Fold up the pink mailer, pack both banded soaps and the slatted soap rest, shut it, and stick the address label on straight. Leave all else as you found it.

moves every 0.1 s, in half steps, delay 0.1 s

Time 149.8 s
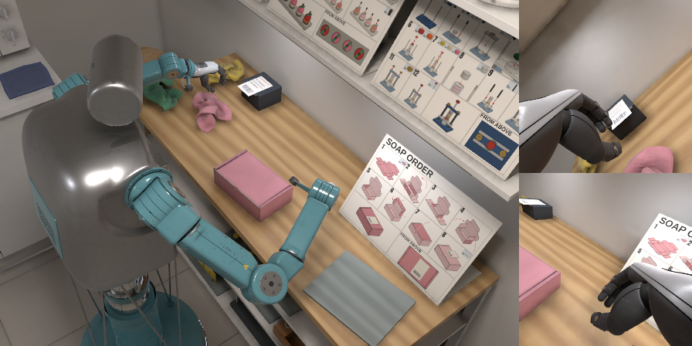C546 R549810515471594519568507573021t515529624i521565625m504565626e510781428 L475809657533592523425540447029t515475625i521431625m504431625e373786609

L563526539509498487500
L539516526506498492500
L514506509
L502498501501500498500
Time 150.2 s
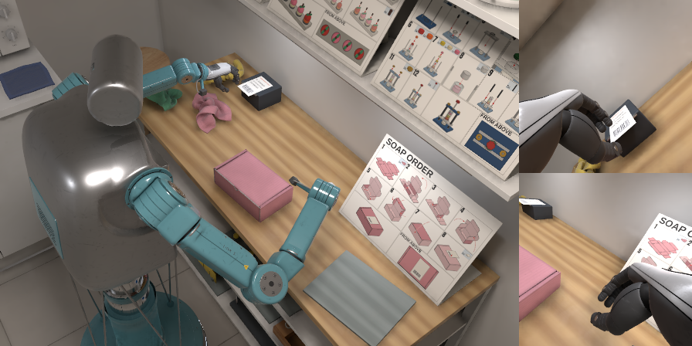C546 R549810515471594519568507573021t515529624i521565625m504565626e510781428 L483813662537589527428546448029t515475625i521431625m504431625e382789607

hold
hold
L508516508508500490500t500499500i500499500
L516532515516500480500t500498500i500502500m500501500
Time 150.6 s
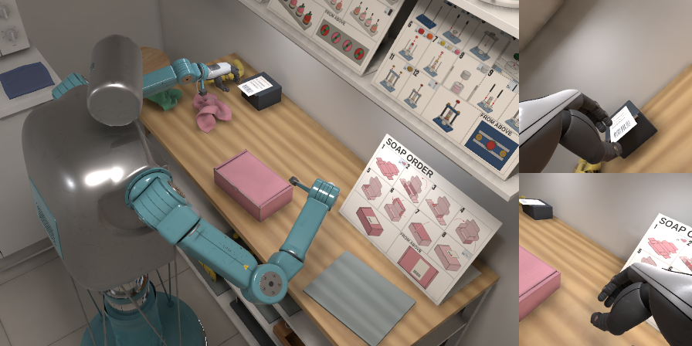C546 R549810515471594519568507573021t515529624i521565625m504565626e510781428 L484813663541587529430550450029t515475625i521431625m504431625e382790606

L520540516517500475500t500496499i500501500
L520538516517500475500t500498500m500502500
L525536519519500475500t500497500m500501500
L530534522517500477500t500494499i500503500m500501500
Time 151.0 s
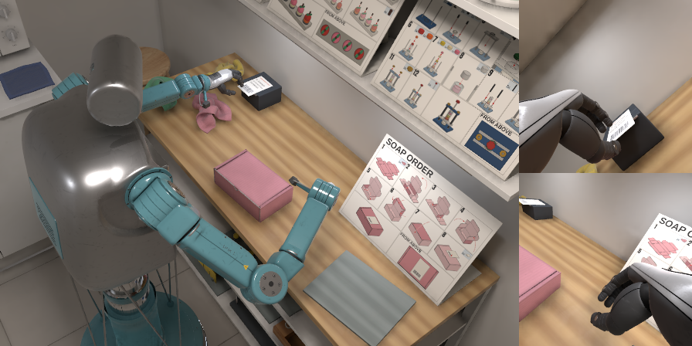C546 R549810515471594519568507573021t515529624i521565625m504565626e510781428 L490821667555574539440568457025t515472624i521432625m504433625e388796600

L537524524514500482500t500499500m500502500
L539512526509500486500t500496499
L529494520506500492500t500501500
L517482512
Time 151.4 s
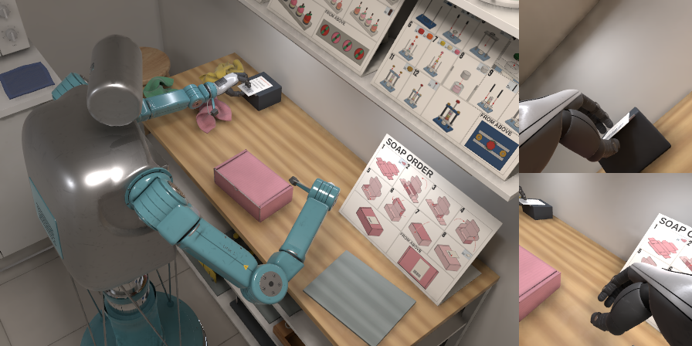C546 R550810515471594519568507573021t515529624i521565625m504565626e510781428 L497823672562564545448577463019t515469624i521435625m504435625e400793600

L508486506500498500500t501494499i500505499m500502500
Lt500500501i500501500
Lt500499500i500501500m500501500
Lt500494498i500504499m500503499
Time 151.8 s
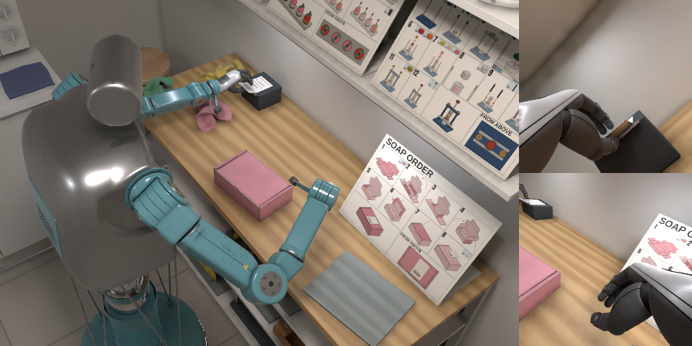C546 R549810515471594519568507573021t515529624i521565625m504565626e510781428 L498821673562564545448577463016t515468624i521437625m504436625e401793600

Lt500497500i500503500m500504500
Li500503501
Li500501501m500503501
Lt500499501i500503501m500504501
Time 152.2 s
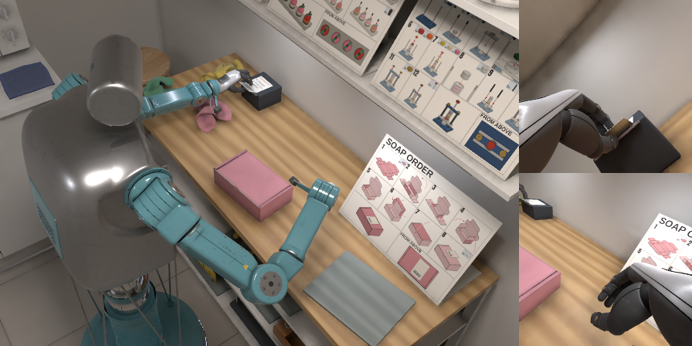C546 R549810515471594519568507573021t515529624i521565625m504565626e510781428 L498821673562564545448577463009t515464624i521440626m504440625e401793600

L500500500t500497501i500505500m500505500
Li500506500m500505500
Lt500495500i500507500m500506500
L500496500t500494500i500506500m500505500
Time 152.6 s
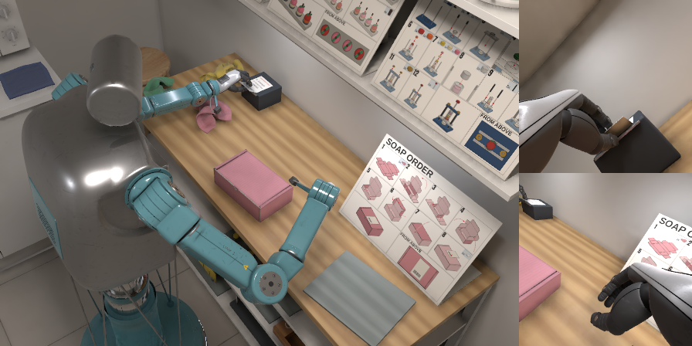C546 R549810515471594519568507573021t515529624i521565625m504565626e510781428 L498821673562564545448577463001t515462625i521446626m504446626e401793600

L502482501t500493498i500505498m500502499
L505466503t500491497i499505497m500502498
L505456503t501489497i499505498m500503499
L502458501t501490497i499507498m500504499
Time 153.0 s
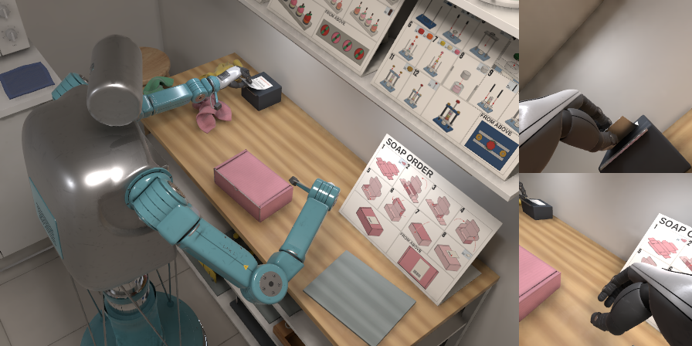C546 R549810515471594519568507573021t515529624i521565625m504565626e510781428 L499816674562564545448577463000t515459625i521448625m504447625e400792601

L500456500t501490497i500508498m500505499
R495500503t500502500i500498500m500497499 L495456497t501489496i500509497m500505498
R475500514498500499500t500503500i500499500m500498500 L475448481497500503500t501487496
R453498526495500495500t501507498i500496499m500497499 L450442464495500505500t501486495i499509496
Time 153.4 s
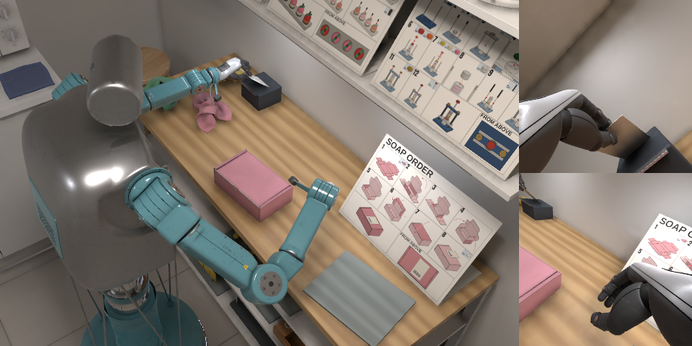C546 R547810516471594518568507573018t515530624i521564625m504563625e510781428 L497806672561565545447576462000t515460625i522449626m504449626e394793602

R441496530495500495500t500503500i500497500m500497500 L429456451497502505500t501485495m501505497
R440496533495500495500t500502500i500498500m500499500 L421478445499502502500t501484494i498510496
R440496535495500495500t500506499i500496499m500498499 L418492441499500502500t501483494m501506497
R446496531495500495500t499501500i500498500m500496500 L416494440499500502500t502482493i498511495m500506497
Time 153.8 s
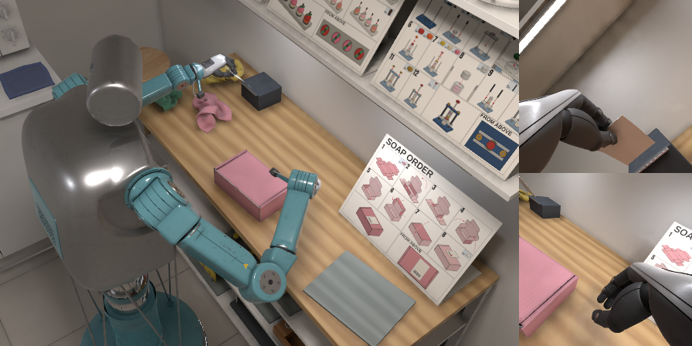C546 R535809523475596515569507572011t516535624i521561625m504561625e509784432 L481799661560568543445574461000t515459625i521449626m505449625e375798597

R465498519t500501500i500499500m500499500 L417496435
R487498505498500499500t500506498i500496499m500497499 L426498431499500502500t502480492i499513494
R500500500t500500501i500498501m500499500 L450498419e443518444
Rt500502500i500498500 L478500407500498500500t502479491i499514494m501507496e474530432
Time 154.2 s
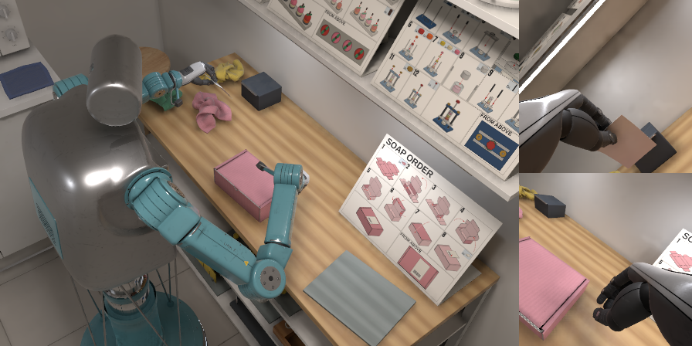C546 R530809525477596513569507572003t516539623i521557624m504558624e509785434 L466798645559569542444572460000t515459625i522449625m504449625e359801587

Rt500496502i500502501m500500501 L508502404501496498500
R500500500t500501500i500498499 L530502402
Rt501507498i500495498m500498499 L541500404501498498500
Rt500499500i500500501m500499500 L545500405501498498500
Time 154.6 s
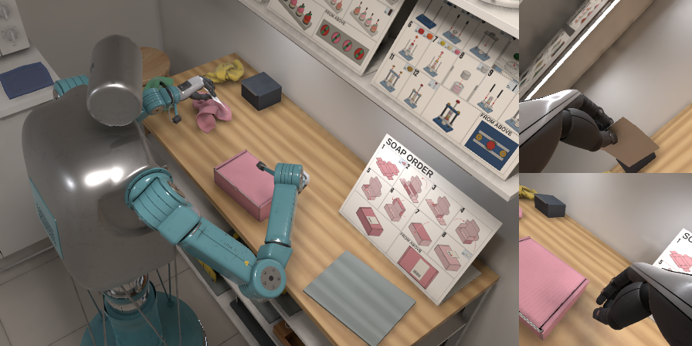C546 R531809525477596513569507572003t516539624i521556624m504558625e509785434 L470798625559568544446574460000t516460625i525451625m505448626e365810570

Ri500502501 L545502405501496498500e550526414
L545502405501496498500e538516434
L543502405501498498500e530508452
L543500405501498498500e526506463
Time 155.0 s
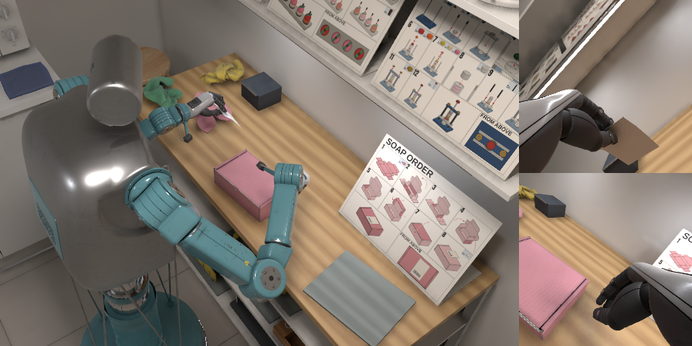C546 R531809525477596513569507572006t515536624i521557625m504557625e509785434 L480798604559566547448575459000t516460625i525451625m505448626e374814555

L545500405503498497500e528504471
L545502405503498497500e530502480
L543502405501498498500t502478491m500509495e535502490
L543500405501496498500e541500499
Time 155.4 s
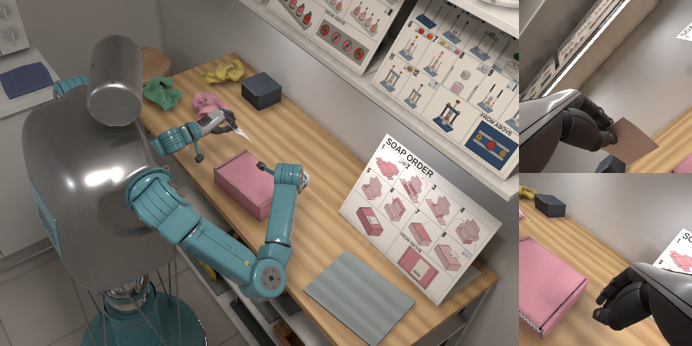C546 R531809525477596513569507572006t515536624i521558625m504557625e509785434 L489799584559564549451577459000t516460625i525451625m505448626e381815550

L543500405501496498500e551498506
L543500405501498498500e558496509
L543502405501498498500e563494497
L541502412501498498500e564490493
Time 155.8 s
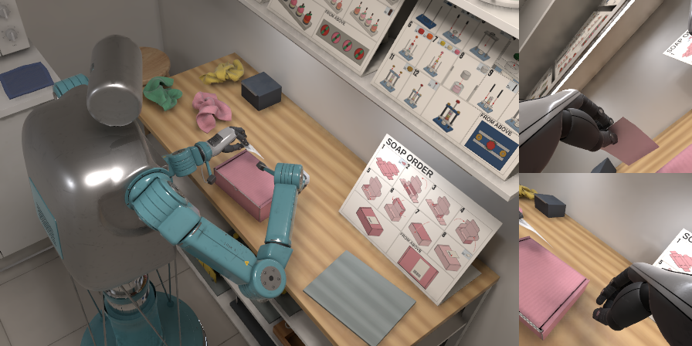C546 R531809525477596513569507572006t515536624i521558625m504557625e509785434 L498799564559562552454578459000t516460625i525451625m506448626e393814550

L526500445t503478491i495513494e542492496
L509500479
hold
hold
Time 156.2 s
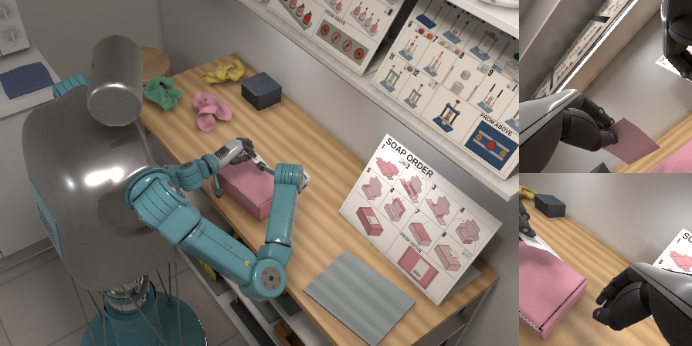C546 R530809525477596513569507572006t515536624i521558625m504557625e509785434 L502799557559561552454579459000t517460625i527452625m506448626e398813549

R482506527496490499500 L502520501498492499500e508498506
R464510556491482496500 L505538503493484496500t503478491i493513493m499509495e518496508
R457512572488478495500 L505544503492482492500e521494509
R459512569488478495500 L500544500492484494500e519494510
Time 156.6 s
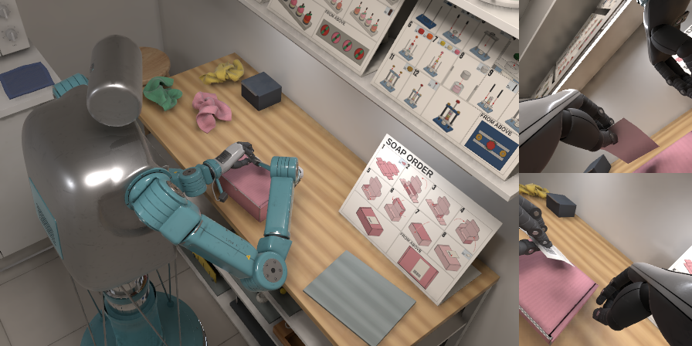C546 R525811534478597505561510579006t515536624i521558625m504557625e510786445 L502805557556562555461579452000t515460625i522451625m504448625e401812551

R458510567489478496500 L492542494495490497500t506478491i498513494e511496514
R457512568489480496500 L487540487e502500516
R455512570488480495500 L482540486e494502510
R457512570488478495500 L482542486t503478491i494514493
